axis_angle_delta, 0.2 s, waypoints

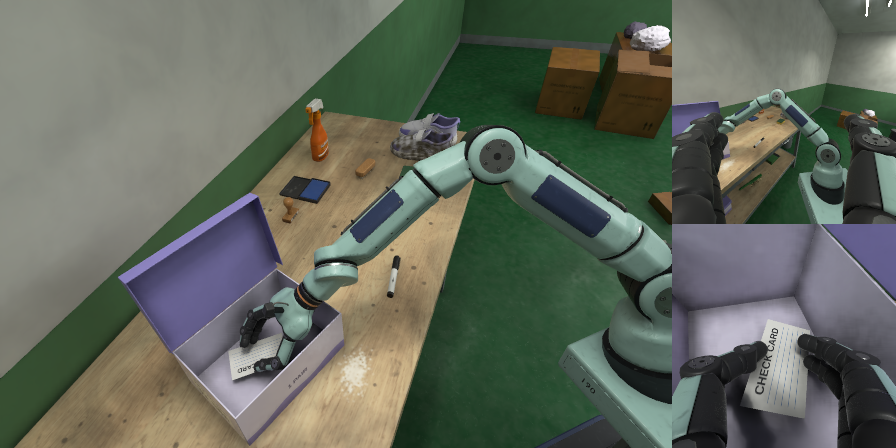R 801 -508 43, 72 -3 -69, 8 -99 13, 43, tips 0 -33 176, 15 27 176, -15 38 178. L 390 66 537, -21 -98 -7, -97 19 16, 152, tips 0 92 177, 15 -91 178, -15 -91 178. Camera 764 22 843, -23 -71 -67, -93 36 -6

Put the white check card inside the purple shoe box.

right position: 0.3 0.0 -1.3; rotation: -0.76 -0.40 -0.52 0.2; gripper: 2.8; thumb: 0.0 0.7 -0.2; index: 0.0 0.0 0.0; middle: 0.0 -1.0 -0.2
left position: 0.0 0.0 0.0
